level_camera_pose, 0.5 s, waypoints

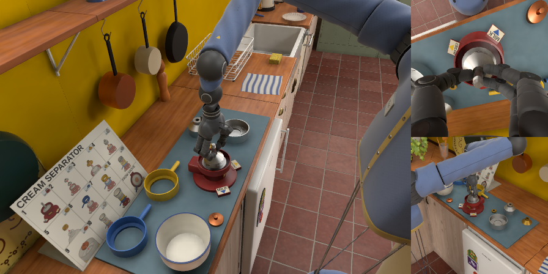R -8 767 823, 0 100 1, -68 1 -73, 16, tips 0 -22 159, 15 16 161, -15 16 161. Base. Camera 1819, -3 64 77, 100 5 0
R498692456500600501432501427016t500500500i500500500m500500500 B500500500

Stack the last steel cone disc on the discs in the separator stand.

R498687456500600500432500427042t500488500i500515500m500515500 B500501500
